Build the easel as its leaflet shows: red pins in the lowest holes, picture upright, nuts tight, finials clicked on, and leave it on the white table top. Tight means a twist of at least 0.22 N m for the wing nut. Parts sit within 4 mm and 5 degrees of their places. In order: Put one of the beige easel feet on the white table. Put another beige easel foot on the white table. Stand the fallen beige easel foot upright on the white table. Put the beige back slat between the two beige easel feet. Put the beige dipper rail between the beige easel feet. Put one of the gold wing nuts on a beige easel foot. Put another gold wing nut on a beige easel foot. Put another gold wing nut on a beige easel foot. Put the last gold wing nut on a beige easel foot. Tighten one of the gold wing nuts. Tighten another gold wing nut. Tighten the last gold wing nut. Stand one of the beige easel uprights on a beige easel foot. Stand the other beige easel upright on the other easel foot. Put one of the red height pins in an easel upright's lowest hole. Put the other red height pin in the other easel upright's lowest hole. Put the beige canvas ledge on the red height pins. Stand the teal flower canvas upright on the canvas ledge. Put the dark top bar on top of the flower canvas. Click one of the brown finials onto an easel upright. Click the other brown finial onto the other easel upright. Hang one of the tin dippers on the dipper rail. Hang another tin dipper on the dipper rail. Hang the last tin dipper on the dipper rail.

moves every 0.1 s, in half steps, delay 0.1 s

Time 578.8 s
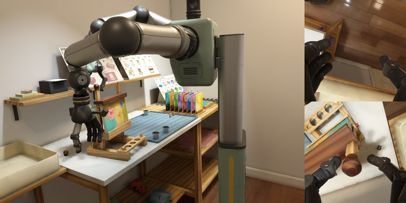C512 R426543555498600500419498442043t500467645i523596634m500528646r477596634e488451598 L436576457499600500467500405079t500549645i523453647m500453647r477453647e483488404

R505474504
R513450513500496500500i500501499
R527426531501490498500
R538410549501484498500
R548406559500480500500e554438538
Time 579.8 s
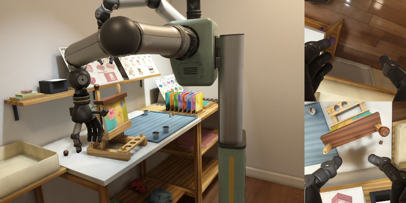C512 R442505577498600500437499422043t500469645i523602629m500529646r477602629e514425614 L436576457499600500467500405079t500549645i523453647m500453647r477453647e483488404

R566492585503470500500e563482563
R568532592501468498500e555502580
R566556591501468498500e548516582
R564566587501470498500e546522578
R564568581501470498500e542532577
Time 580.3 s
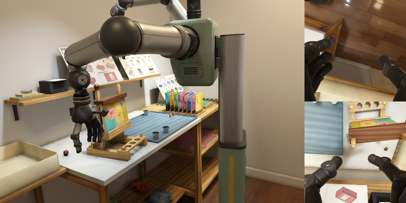C512 R457507598498600501460500408043t500469645i523602629m500529646r477602629e528424631 L436576457499600500467500405079t500549645i523453647m500453647r477453647e483488404

R562568577500472500500e539540578
R562574577500472500500e535558582
R561576579501472498500e536562578
R561578579501472498500e540556566
R559578578500472500500e545552557
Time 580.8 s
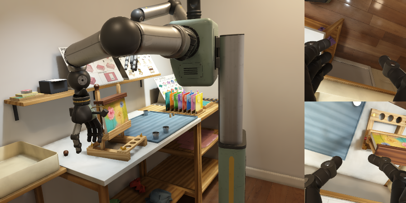C512 R475529621499600500489500401043t500469645i523602629m500529646r477602629e542440657 L436576457499600500467500405079t500549645i523453647m500453647r477453647e483488404

R560578576500472500500e547570561
R560578576503472500500e551578559
R559578575503474500500e552572547
R557576574500474500500e556578542
R559578575500472500500e559588538
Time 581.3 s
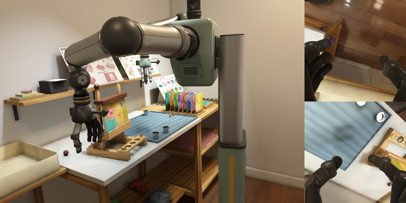C512 R490550642499600500515500401043t500469645i523602629m500529646r477602629e558460672 L436576457499600500467500405079t500549645i523453647m500453647r477453647e483488404

R557578574502472501500e561592529
R552572567503474500500e559590522
R548564559503478500500e555584514
R541552549501482498500e541564506
R529538537500486500500e532542501
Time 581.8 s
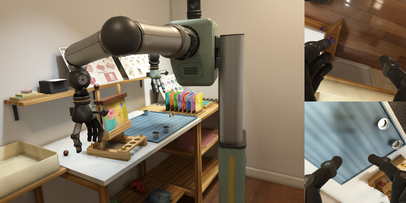C512 R504570660499600500537500407043t500469645i523602629m500529646r477602629e574483677 L436576457499600500467500405079t500549645i523453647m500453647r477453647e483488404

R519524525502490501500e523524500
R512514514502494501500e513512500
Re498502499
hold
hold
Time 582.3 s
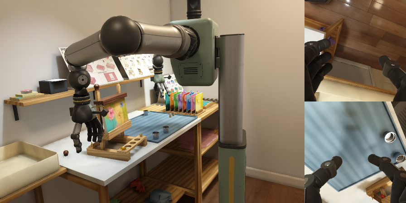C512 R508576666499600500544500410043t500469645i523602629m500529646r477602629e578487677 L436576457499600500467500405079t500549645i523453647m500453647r477453647e483488404

hold
B500502497
B499509489
B498518477
B498528464
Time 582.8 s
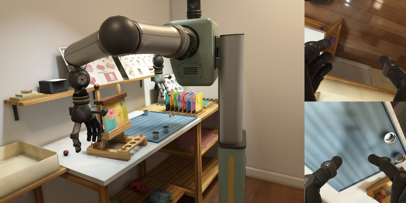C512 R510576665499600500542500409043t500469645i523602629m500529646r477602629e582487672 L434576459499600500465499406079t500549645i523453647m500453647r477453647e478488403

B498537453
B497545444
B497551436
B498555430
B498558426
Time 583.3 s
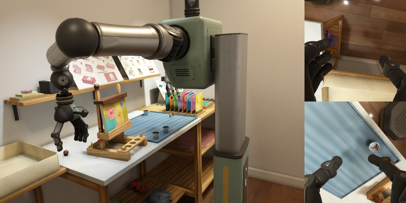C512 R531575650499600500522501402043t500469645i523602629m500529646r477602629e604487641 L415576463499600500447500415079t500549645i523453647m500453647r477453647e444488401

B498559424
B498560424
B498558427
B498555430
B498549436
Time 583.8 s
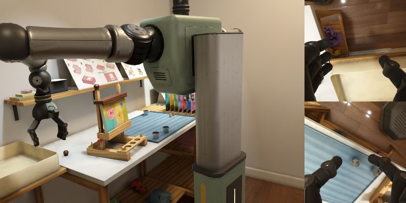C512 R555575624499600501494501400043t500469645i523602629m500529646r477602629e622487595 L390576477499600501425500434079t500549645i523453647m500453647r477453647e401488410

B497543445
B497535455
R507500500500500500500 B498527465
R506500499 B499517477
B499508490
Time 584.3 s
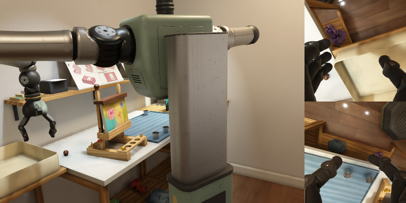C512 R565575605500600501477501403043t500469645i523602629m500529646r477602629e627487570 L378576489500600501415500447079t500549645i523453647m500453647r477453647e381487418

hold
hold
hold
hold
hold
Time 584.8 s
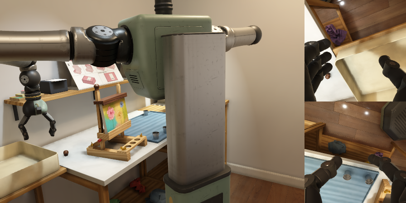C512 R566576604500600501475501403043t500469645i523602629m500529646r477602629e627487567 L377576491499600501414500449079t500549645i523453647m500453647r477453647e378488419

hold
Lt500503501i500493500m500497501r500493500
Lt500511503i500476499m500489502r500477499
Lt500516502i500462493m500481501r500464493
Lt500519500i500461487m500479499r500461488
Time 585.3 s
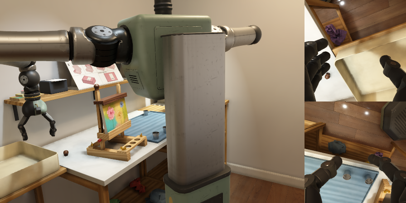C512 R566575604500600501475501403043t500469645i523602629m500529646r477602629e627487567 L377576490499600501414500449094t500556647i523437647m500445648r477437647e378488419

Lt500518498i500471486m500485498r500472487
Lt500512498i500484490r500484490
Lt500506498i500492494r500489492
Lt500502499i500495496
Lt500500499m500501500
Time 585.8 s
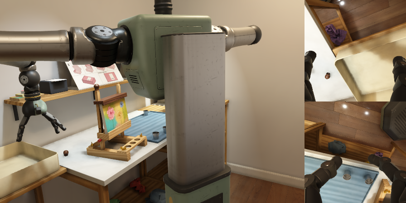C512 R566575604500600501475501403043t500469645i523602629m500529646r477602629e627487567 L377576490499600501414500449126t500575645i523400631m500427647r477400631e378488419

L503504515499500502500t500496500m500505500
L508512536496500502500t500493500m500508500
L510520556494500501500t500490500m500510500
L512524567494500501500t500489500m500510500
L514526571493500502500t500491500m500510500
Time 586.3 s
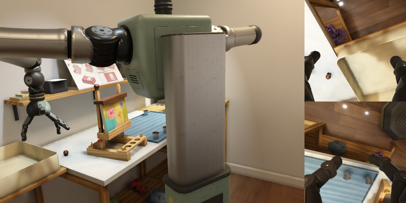C512 R566575603500600501475501403043t500469645i523602629m500529646r477602629e627487567 L378579500499600498414498449112t500566645i523397629m500437647r477397629e375481436

L513524568495502504500t500493500m500510500
L513524568495502504500t500494500m500511500
L513524568496500502500t500494500m500511500e509492607
L512526570496500502500t500493500m500511500
L512524570495500504500t500492499m500511500
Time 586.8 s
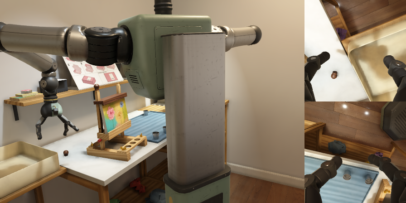C512 R566575604500600501475501403043t500469645i523602629m500529646r477602629e627487567 L382587519496600491414492450085t500556646i523397629m500453647r477397629e375479465

L512524570496500502500t500491500m500511500
L509524570496500502500t500491500m500512500
L504520571502500501500t500491500m500511500
L495516569510498500500t500491500m500505500
L485512566521496499500t500491500m500504500
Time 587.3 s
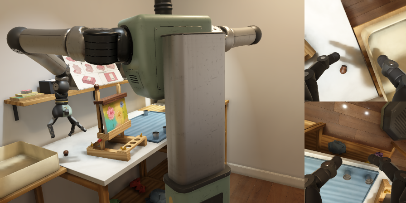C512 R566576604500600501475501403043t500469645i523602629m500529646r477602629e627487567 L384593540495599489414490450057t500545645i523397629m500470647r477397629e381483486

L476508565530494497500t500491500e496512495
L468510561531496496500t500490500
L465518559528502496500t500498499m500505499
L467534553517510498500t500490498i500502502m500517495r500503503
L472548547507518500500t500497500i500500499m500499500r500500499
